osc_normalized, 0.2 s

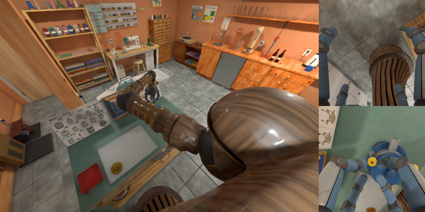R 778 -457 1057, 0 0 -100, -95 30 0, 38, tips 0 -29 179, 29 0 179, 0 29 179, -29 0 179. L 50 563 866, 0 0 -100, 97 23 0, 195, tips 0 110 179, 110 0 179, 0 -110 179, -110 0 179. Base. Head -36 46. Camera 99 -46 1792, 56 -41 -72, -59 -81 0

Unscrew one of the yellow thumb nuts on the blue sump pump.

[-0.002, 0.000, -0.075, -0.003, 0.002, -0.174, 0.61, 0.000, 0.000, 0.000, 0.000, 0.000, 0.000, 0.000, 0.000, 0.000, 0.000, 0.000, 0.000, 0.000, 0.000, 0.000, 0.000, 0.000, 0.000, -1.00, 0.000, 0.000, 0.000, 0.000, 0.000, 0.000, 0.000, 0.000, 0.000, 0.000, 0.000, 0.000, 0.000, 0.000, 0.000, 0.000, 0.000]
